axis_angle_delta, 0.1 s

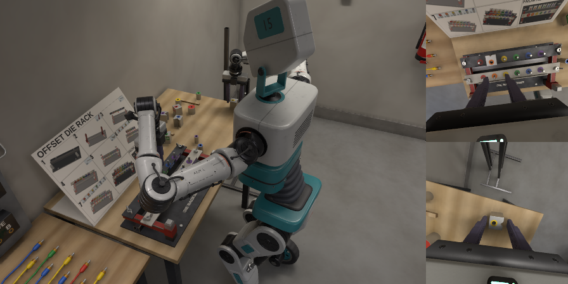R 437 -402 46, 0 0 -100, -96 -30 0, 58. L 336 335 192, 0 0 -100, 18 -98 0, 47. Base. Camera -311 932 1004, 43 -64 -63, -84 -55 -1

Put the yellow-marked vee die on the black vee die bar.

right position: 0.0 0.0 -1.6; rotation: 0.05 -0.99 -0.11 0.2
left position: 0.0 0.0 0.0
base: 0.0 0.0 0.0
